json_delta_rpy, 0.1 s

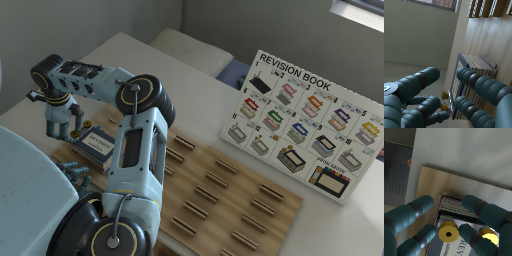R 362 168 90, 1 0 -100, 98 20 1, 29, tips 19 -23 131, 19 22 131, -19 20 131, -19 -21 131. L 266 46 105, 99 -7 -10, -11 -17 -98, 17, tips 19 17 131, 19 -16 131, -19 -16 131, -19 16 131. Base. Camera -67 -373 897, 60 24 -77, 47 -88 9

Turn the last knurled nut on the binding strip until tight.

{"right": {"position": {"x": -2.3, "y": -2.2, "z": -0.3}, "rotation": {"roll": 0.1, "pitch": 0.0, "yaw": 11.4}, "middle": {"middle_x": 0.0, "middle_y": 1.2, "middle_z": 0.1}}}
